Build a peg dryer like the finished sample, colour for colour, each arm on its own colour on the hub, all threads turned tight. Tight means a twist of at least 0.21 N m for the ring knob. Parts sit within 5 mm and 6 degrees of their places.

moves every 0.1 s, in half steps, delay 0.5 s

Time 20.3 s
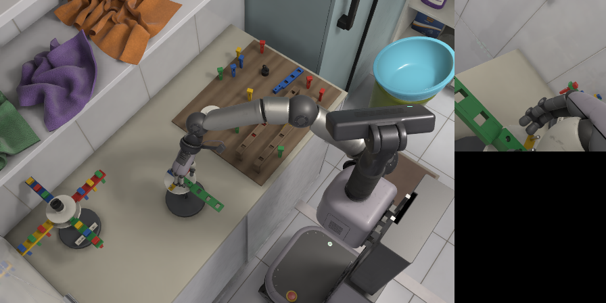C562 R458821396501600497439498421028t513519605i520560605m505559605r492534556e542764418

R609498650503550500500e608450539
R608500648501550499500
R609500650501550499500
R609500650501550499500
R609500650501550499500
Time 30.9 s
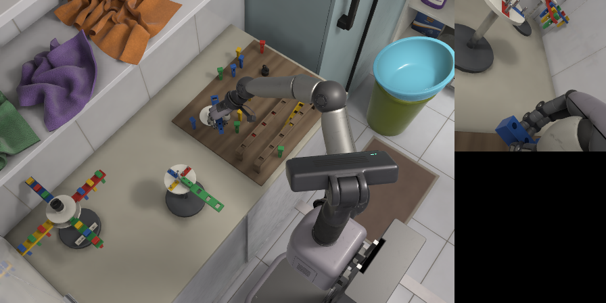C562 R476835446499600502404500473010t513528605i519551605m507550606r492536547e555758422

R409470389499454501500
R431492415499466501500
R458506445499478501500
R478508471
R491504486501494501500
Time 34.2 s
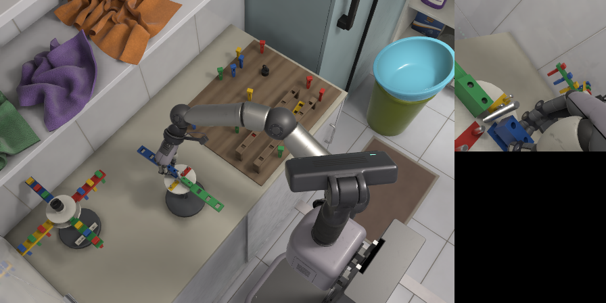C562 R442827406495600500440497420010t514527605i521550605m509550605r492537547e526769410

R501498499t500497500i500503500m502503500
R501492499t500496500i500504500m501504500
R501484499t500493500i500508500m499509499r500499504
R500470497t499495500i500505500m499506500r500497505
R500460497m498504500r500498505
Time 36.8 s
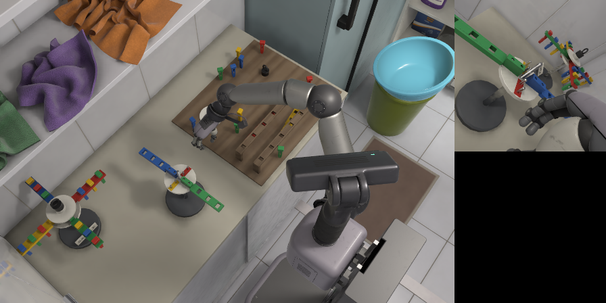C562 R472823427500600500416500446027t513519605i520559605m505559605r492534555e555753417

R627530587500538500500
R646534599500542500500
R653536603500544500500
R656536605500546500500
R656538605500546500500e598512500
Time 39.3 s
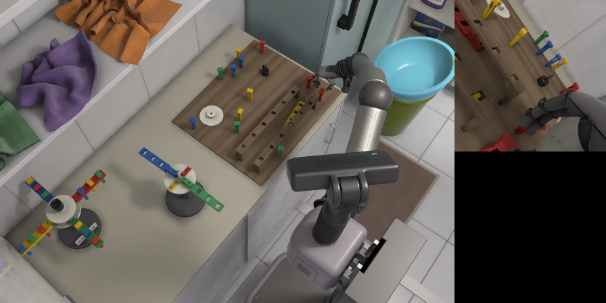C562 R576851501500600500413500550027t513520605i520559605m505559605r492534555e593768429

R496498499
hold
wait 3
R500512497
R501524499501502501500
R501532499
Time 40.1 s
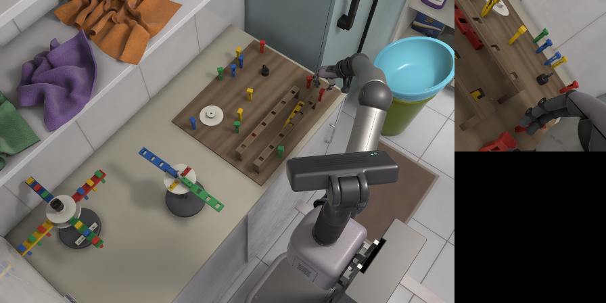C562 R576851501501600500414501550027t513520605i520559605m505559605r492534555e593768429

R499532499t500505500i500496500m500496500
R499524499t500506500i500495500m500495500
R499514499t500506500i500495500m500495500
Rt500506500i500495500m500495500
Rt500506500i500495500m500495500
Rt499501500i500495500m500495500
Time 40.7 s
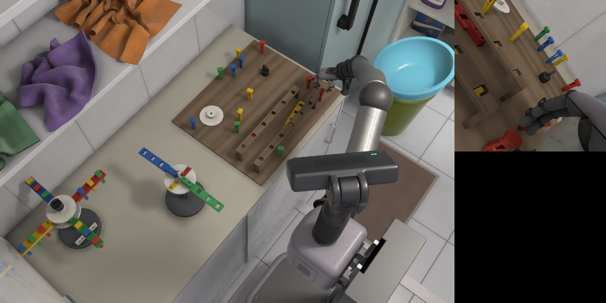C562 R576855501500600500414500551025t513520605i520558605m505558605r492534555e594770430

Rt500505498i500498499m500499499
Rt501511496i499497498m500497498r500500498
Rt502517494i499496498m500495497
Ri499494498r500500497
Ri499493498m499493497e513506498
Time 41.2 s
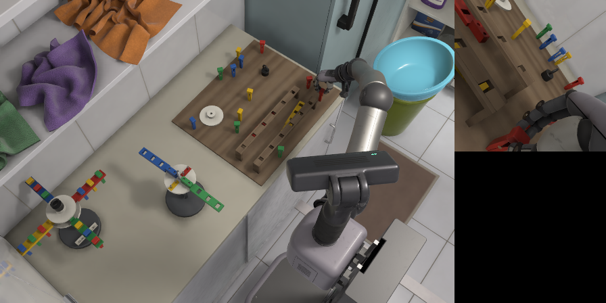C562 R576857501500600501414500551013t513526606i520552606m505552606r492534555e595771430

Rt501513496r500500498e530510495
Rr500500498e541516491
Rr500500498e546520491
R499496499e545520490
R499468499r500500498e531500485
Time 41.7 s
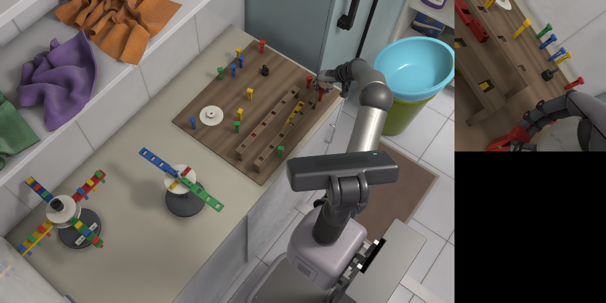C562 R576857501500600500414500551011t513528604i520552605m506552605r492534552e595771430

R497434497
R487390493500502500500
R471360484499502499500r500501498
R432364467499504499500e450404454
R395388449e437404450
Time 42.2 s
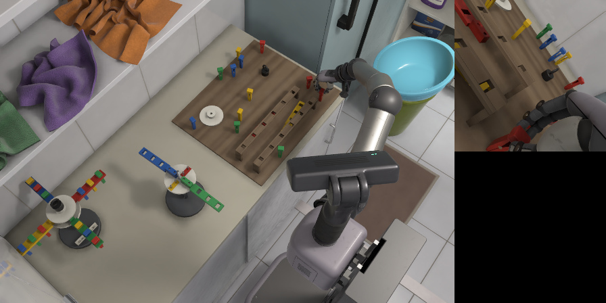C562 R576856501500600500414500551011t513528604i520552605m505552605r492534550e603774428

R360422434499504499500
R341448424499504499500r500501499
R334464420499504499500
R331472418499504499500
R331474418499504499500
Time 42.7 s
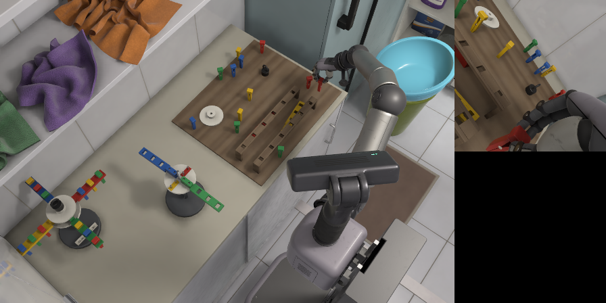C562 R569834497500600500415500553011t513528604i520552605m505552605r492535547e597759421

R330474416499504499500
R328474418
R328474418499504499500
R328474418
R330474416499504499500e373494434
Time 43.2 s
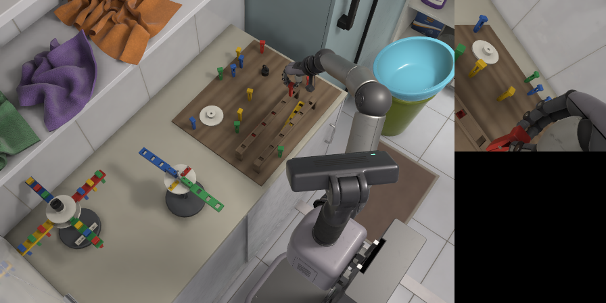C562 R538826483501600499417501555011t513528604i520552605m505552605r492536546e581746412

R330474416e373504429
R328474415499504499500
R327474416
R327474416499504501500
R328474415
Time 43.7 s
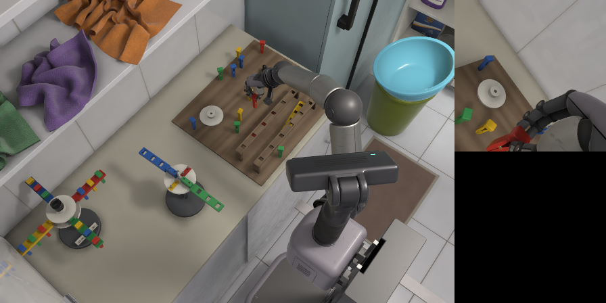C562 R505821468503600499418503557011t513528604i520552605m505552605r492536546e559741402

R328474415499504501500e413550461
R344474421e430550482
R389480444e456538498
R439488469500502500500e476522502
hold
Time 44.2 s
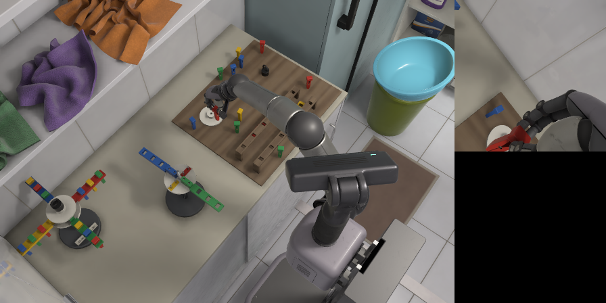C562 R472816453503600498420504559011t513528604i520552605m505552605r492536546e535747388

R494496495
hold
hold
hold
hold
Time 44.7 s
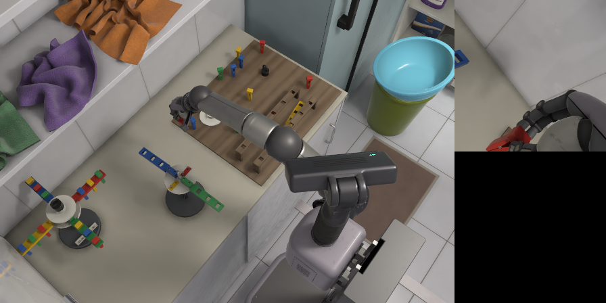C562 R451813443504600497420505560011t513528604i520552605m505552605r492536546e526753385

hold
hold
R501498499
Rt500513495
hold
R503498497
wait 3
R500500497
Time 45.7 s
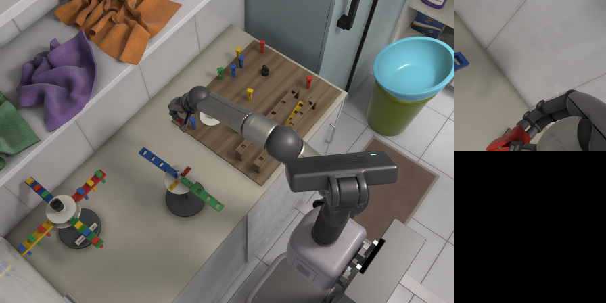C562 R451813443504600497420505560011t513528604i520552605m505552605r492536546e526753385

R492502488500498500500
R478506471500494500500e499502504
R460510446500488500500e498504509
R443508426500484500500e498506514
R433502414500484500500e494512519
R427490414500488500500e491518524
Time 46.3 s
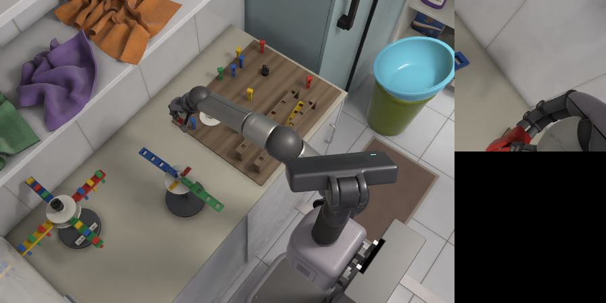C562 R451813442504600497420504560011t513528604i520552605m505552605r492536546e526753385

R429474424e487524532
R434458442500502500500e482534535
R445446463501510501500e479540535
R458444483501518501500e476544529
R472450498500518503500e477538522
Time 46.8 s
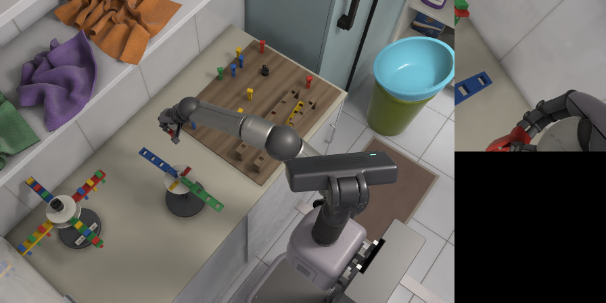C562 R441814430505600497415505553011t512528604i520552605m505552605r492536546e525755388

R483462504499516501500e481532515
R490476505500510500500e488524508
R497488503500506500500
hold
hold
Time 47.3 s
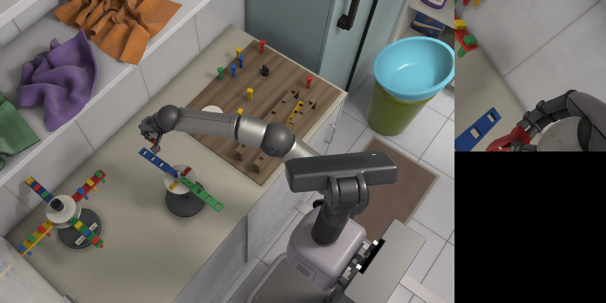C562 R430805422504600497418505557011t512528604i520552605m505552605r492536546e521762393

hold
R490522488
R479546478
R475564474t501513497i499492498
R479564478503500500500
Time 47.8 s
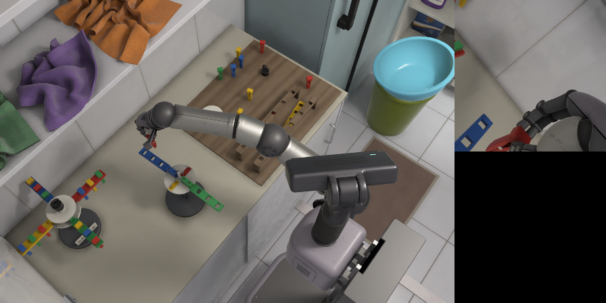C562 R429803423504600497421505561011t512528604i520552605m505552605r492536546e520765395

R490546488
R495526493
hold
hold
Rt502514495i499493497
R501498499
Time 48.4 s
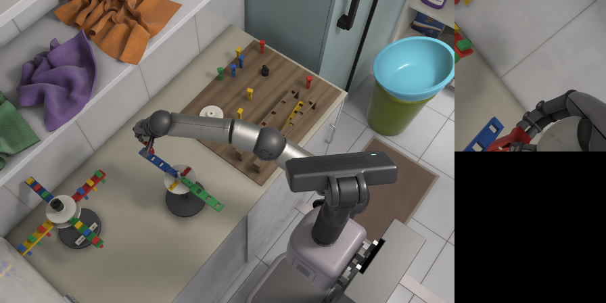C562 R426812420504600497421505561011t512527605i520551605m505552605r492536546e517768393

R503498497499500501500
R504498498496502502500
R506500497493504502500
R506502497493504502500
R503504497
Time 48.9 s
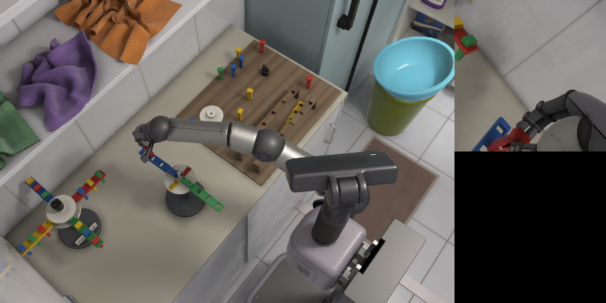C562 R425814420504600498421504561011t512528605i520551605m505552605r492536546e517768393

R503508497
R503512497
R503512497
R501506499
hold
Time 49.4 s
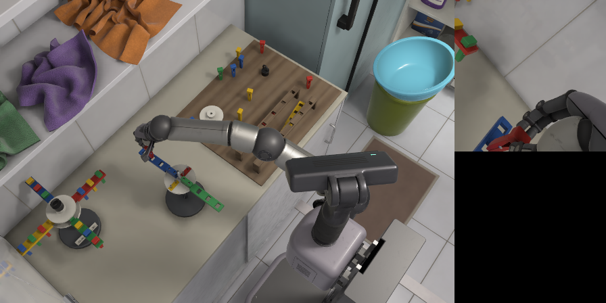C562 R426814419503600495422506562011t513528605i520551605m505552605r492536546e517767394

hold
R501514499
R503530497
R503544497
R504550496
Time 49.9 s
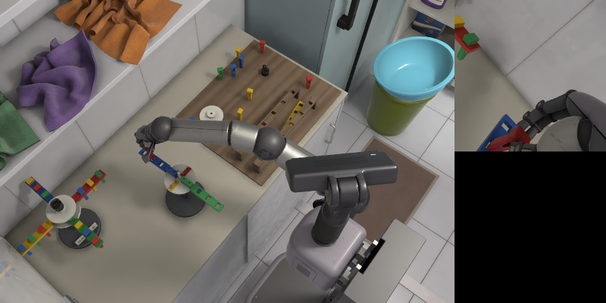C562 R426816419503600494422506563011t513528605i520551605m505552605r492536546e518767394

R503548497
R504542496
R503534497
R503524497t501510497i499495499m500495498
R501516499t500504499i500498499m500498499
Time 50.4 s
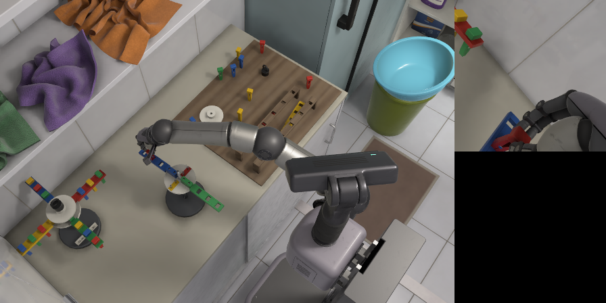C562 R426822419503600494422506563011t513528605i520551605m505552605r492536546e517768394

R501508499t500499500i500501500m500501500
Rt500498500i500502500m500502500
R500496497t500497500i500503500m500503500
R500490497t500496500i500504500m500504500
R500482497t500494500i500505500m500505500r500499504
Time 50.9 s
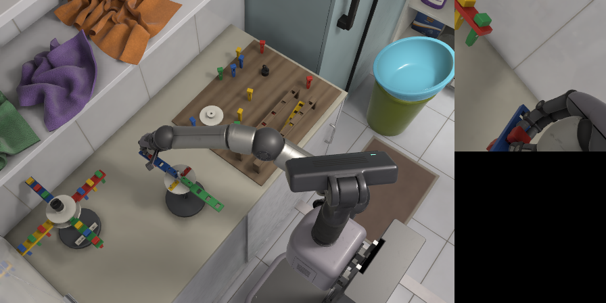C562 R427829419503600494422506563012t513527605i519552605m505552605r492536546e517769394

R501468499t500496500i500503500r500499505
R503460497i500502500r500500505
R503464497r500499505
hold
R501488499r500499503
